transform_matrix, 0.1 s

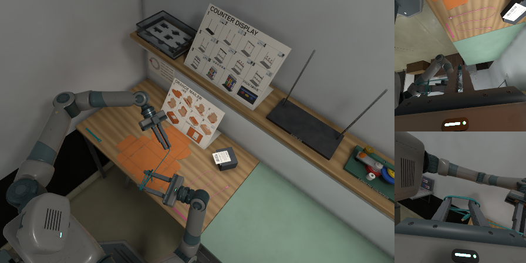R 422 -7 1246, -33 94 -7, 93 34 16, 52. L 628 49 1212, -16 -80 -58, 98 -19 0, 11. Base. Camera 137 -395 2308, 49 29 -82, 64 -76 11
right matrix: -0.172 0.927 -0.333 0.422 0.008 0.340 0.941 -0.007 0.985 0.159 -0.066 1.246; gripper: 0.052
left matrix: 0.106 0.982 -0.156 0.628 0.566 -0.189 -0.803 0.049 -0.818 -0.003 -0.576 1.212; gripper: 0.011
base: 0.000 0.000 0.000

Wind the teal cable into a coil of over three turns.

right matrix: -0.159 0.957 -0.243 0.453 0.154 0.267 0.951 0.001 0.975 0.114 -0.189 1.211; gripper: 0.054
left matrix: 0.081 0.989 -0.121 0.640 0.569 -0.146 -0.809 0.049 -0.818 -0.004 -0.575 1.266; gripper: 0.000
